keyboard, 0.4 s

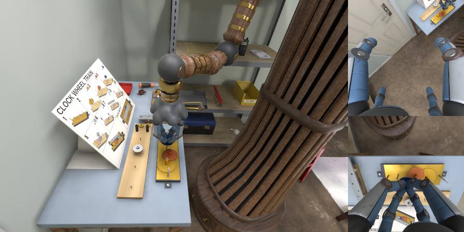R 3 487 489, 0 100 0, -69 0 -73, 7, tips 0 -13 179, 13 0 179, -1 13 178, -13 0 179. L 317 -7 -10, -51 86 -2, -8 -2 100, 195, tips 0 110 179, 110 0 179, 0 -110 179, -110 0 179. Camera 575, 4 61 79, 100 -6 0

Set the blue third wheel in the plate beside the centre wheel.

R> f10 x7
